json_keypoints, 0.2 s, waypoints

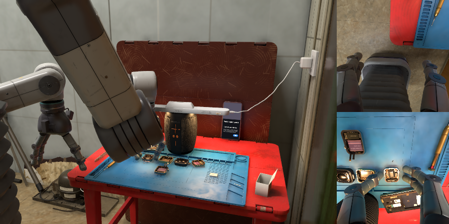R 600 -240 21, 1 -1 -100, -4 100 -1, 41, tips 0 -30 146, 12 29 146, -12 28 147. L 411 -51 60, -1 0 -100, 0 -100 0, 126, tips 0 75 145, 12 -74 147, -12 -74 147. Camera -197 -550 419, 92 27 -28, 28 -96 0
{"right": {"points": [599.8, -239.0, 141.4, 601.6, -270.3, 21.5, 599.3, -209.0, 21.2], "thumb": [0.0, -29.9, 145.5], "index": [11.5, 28.6, 146.3], "middle": [-11.5, 28.5, 146.6]}, "left": {"points": [411.5, -51.5, 180.2, 410.8, -124.1, 59.9, 410.8, 22.0, 60.5], "thumb": [0.0, 75.1, 145.4], "index": [11.5, -74.1, 146.5], "middle": [-11.5, -74.1, 146.5]}}

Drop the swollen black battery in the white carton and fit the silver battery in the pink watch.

{"right": {"points": [600.0, -238.9, 138.6, 601.0, -269.4, 18.7, 599.6, -209.6, 18.5], "thumb": [0.0, -29.9, 145.6], "index": [11.5, 28.5, 146.4], "middle": [-11.5, 29.1, 147.0]}, "left": {"points": [411.0, -51.4, 179.8, 410.8, -124.2, 59.7, 410.8, 21.9, 60.0]}}
